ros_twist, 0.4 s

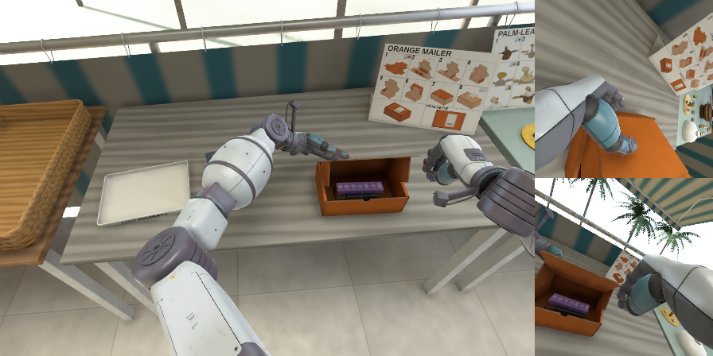R 596 -115 1035, 39 -3 -92, 90 -20 39, 0, tips 21 50 153, 30 65 154, 6 63 154. L 795 37 895, -38 -89 -24, -68 9 73, 78, tips 21 -9 153, 30 -107 155, 5 -107 154. Base. Camera 167 278 1590, 63 -1 -78, -7 -100 -4

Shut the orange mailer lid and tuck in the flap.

right_twist: {linear: {x: 0.039, y: 0.182, z: 0.042}, angular: {x: -0.15, y: -0.18, z: 0.22}}
right_gripper: {position: 0.000}
right_thumb: {thumb_x: 0.000, thumb_y: 0.000, thumb_z: 0.000}
right_index: {index_x: 0.000, index_y: 0.000, index_z: 0.000}
right_middle: {middle_x: 0.000, middle_y: 0.000, middle_z: 0.000}
left_twist: {linear: {x: 0.000, y: 0.000, z: 0.000}, angular: {x: 0.00, y: 0.00, z: 0.00}}
left_gripper: {position: 0.077}
left_thumb: {thumb_x: 0.000, thumb_y: 0.000, thumb_z: 0.000}
left_index: {index_x: 0.000, index_y: 0.000, index_z: 0.000}
left_middle: {middle_x: 0.000, middle_y: 0.000, middle_z: 0.000}
cmd_vel: {linear: {x: 0.000, y: 0.000}, angular: {z: 0.000}}
